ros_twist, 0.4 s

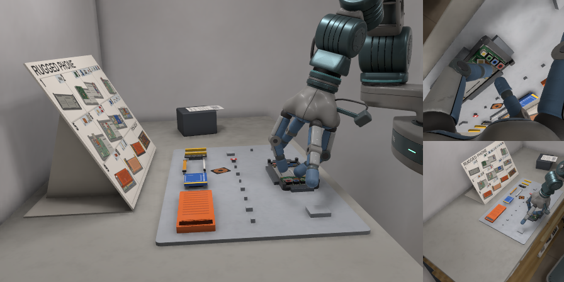R 436 176 41, 34 4 -94, 94 11 34, 12, tips 0 -16 157, 124 0 138, 0 15 157, -124 0 138. Camera 524 933 286, 9 -97 -24, -100 -8 -4

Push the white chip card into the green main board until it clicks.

twist: {linear: {x: -0.005, y: 0.000, z: -0.009}, angular: {x: 0.00, y: 0.00, z: 0.00}}
gripper: {position: 0.013}
thumb: {thumb_x: 0.000, thumb_y: 0.000, thumb_z: 0.000}
index: {index_x: 0.000, index_y: 0.000, index_z: 0.000}
middle: {middle_x: 0.000, middle_y: 0.000, middle_z: 0.000}
ring: {ring_x: 0.000, ring_y: 0.000, ring_z: 0.000}
